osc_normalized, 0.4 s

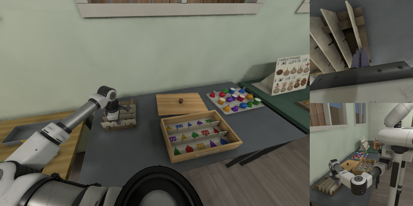R 607 257 54, -1 0 -100, -98 -21 1, 3. Base. Camera 252 6 583, 71 5 -70, 8 -100 0

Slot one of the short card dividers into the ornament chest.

[0.001, 0.000, 0.055, 0.000, 0.000, 0.000, 1.00, 0.000, 0.000, 0.000]
